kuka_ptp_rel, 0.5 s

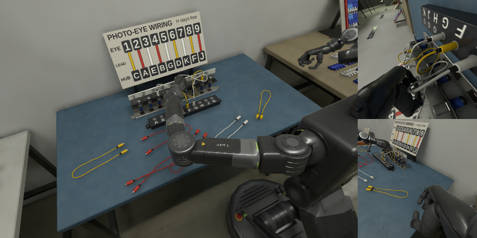R joints 94 83 -78 98 123 -68 -6, 432 -349 162, -22 42 -88, 89 46 0, 9, tips 17 30 107, 18 64 107, 7 44 74, -10 40 66, -21 39 60. L joints 83 59 -82 79 125 -18 -115, 693 324 126, 91 11 -41, -14 99 -6, 1, tips 17 -35 106, 18 -58 108, 6 -45 62, -10 -43 56, -22 -42 51. Torso joints 243. Base. Camera -118 625 785, 63 -24 -74, -41 -91 -6

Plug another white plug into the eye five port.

R: GRIP(9.2)
L: PTP_REL {A1 -4.29, A2 -0.49, A3 4.51, A4 -0.86, A5 3.42, A6 -0.12, A7 -3.65}
L: GRIP(0.0)
L: SET_thumb({thumb_x 0.0, thumb_y -1.1, thumb_z -2.0})
L: SET_index({index_x 0.0, index_y 2.0, index_z -1.9})
